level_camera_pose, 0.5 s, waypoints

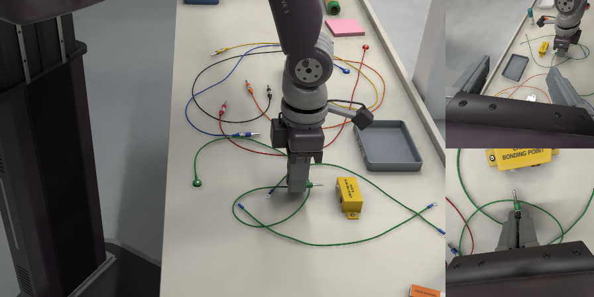R 137 637 762, 2 100 0, 6 0 -100, 8. L 148 391 989, 53 50 -69, -84 43 -33, 94. Camera 1524, 2 60 80, 100 -3 0
R534659441502600500506500400008 L537598497553550431416543467094

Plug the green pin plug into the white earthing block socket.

R537660441502600500506500400000
